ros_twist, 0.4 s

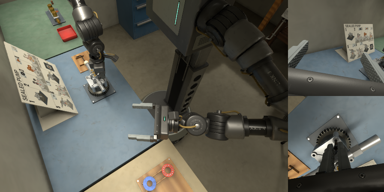R 458 -45 145, 0 0 -100, 31 95 0, 9. L 457 332 304, 84 -54 -7, -55 -84 -5, 110. Base. Camera 553 571 868, -26 -47 -84, -88 48 1

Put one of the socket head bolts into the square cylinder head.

right_twist: {linear: {x: 0.001, y: 0.001, z: 0.000}, angular: {x: 0.00, y: 0.00, z: 0.00}}
right_gripper: {position: 0.000}
left_twist: {linear: {x: 0.000, y: 0.000, z: 0.000}, angular: {x: 0.00, y: 0.00, z: 0.00}}
left_gripper: {position: 0.110}
cmd_vel: {linear: {x: 0.000, y: 0.000}, angular: {z: 0.000}}
